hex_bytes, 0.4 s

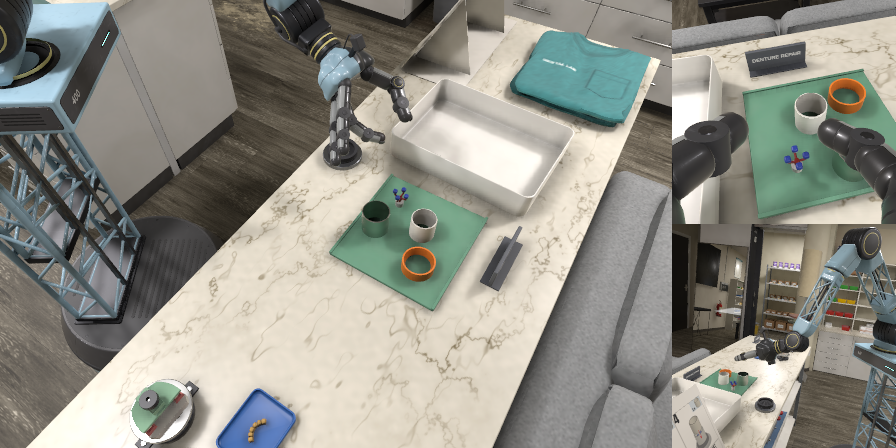R 89 606 690, 64 46 -62, -73 10 -68, 50, tips 0 -38 175, 30 124 157, 0 35 178, -30 124 157. Camera 808, -2 80 59, 100 2 0

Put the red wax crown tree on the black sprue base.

6DF7CBB1740670F93EABE800800800800800800800800800800800800
